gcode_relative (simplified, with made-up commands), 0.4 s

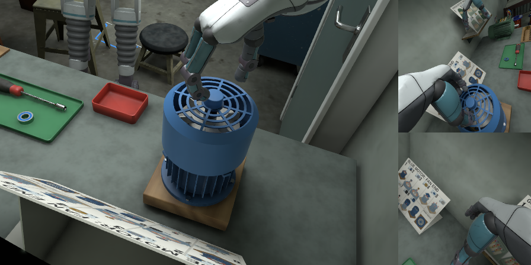R 683 -70 364, 0 0 -100, 100 0 0, 119, tips 21 -14 152, 30 130 154, 6 130 155. L 690 385 301, -1 1 -100, -55 84 1, 59, tips 22 -15 153, 34 -93 155, 9 -94 154. Base. Camera 1102 328 621, -68 6 -73, -4 99 12

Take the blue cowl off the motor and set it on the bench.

T2 G91 G1 X0.0 Y0.0 Z0.0 A0.0 B0.0 C0.0 S48.6
T2 M100 (thumb) -0.4 -3.6 -0.2
T2 M100 (index) 0.0 1.6 -0.5
T2 M100 (middle) 0.0 2.7 -0.3
